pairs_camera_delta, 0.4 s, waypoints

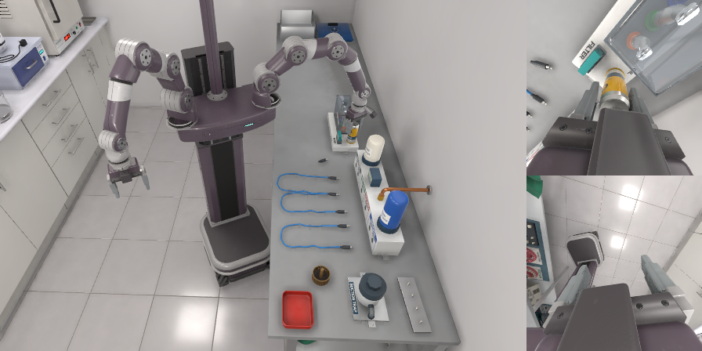R -467 49 1251, 1 70 71, -93 27 -26, 94. L 450 -232 1755, 0 71 71, 85 -38 38, 54. Base. Camera 1197, -1 -71 -71

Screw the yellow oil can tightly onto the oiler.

R: position x=+0 y=+0 z=+0 | L: position x=-1 y=+0 z=+0 rotation rx=-0.3 ry=-33.8 rz=-34.1 grip=-40
